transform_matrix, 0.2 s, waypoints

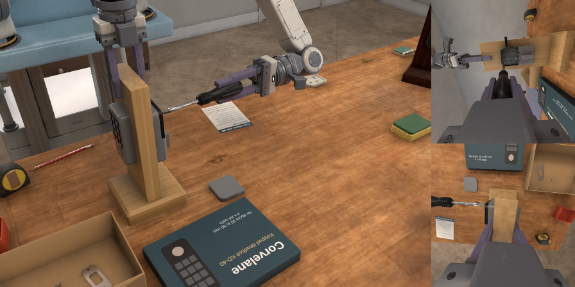R 711 8 284, 1 0 -100, 0 -100 0, 35. L 732 199 232, 4 -100 -2, 0 2 -100, 29. Camera 1364 -194 649, -69 41 -60, 52 86 -1
right matrix: 1.000 -0.002 0.010 0.711 -0.002 -1.000 0.000 0.008 0.010 0.000 -1.000 0.284; gripper: 0.035
left matrix: -0.999 0.002 0.039 0.732 -0.039 0.019 -0.999 0.199 -0.003 -1.000 -0.019 0.232; gripper: 0.029

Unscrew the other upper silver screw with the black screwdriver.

right matrix: 1.000 -0.001 0.002 0.709 -0.001 -1.000 -0.002 0.010 0.002 0.002 -1.000 0.278; gripper: 0.025
left matrix: -1.000 0.000 0.032 0.733 -0.032 0.002 -0.999 0.202 0.000 -1.000 -0.002 0.226; gripper: 0.019
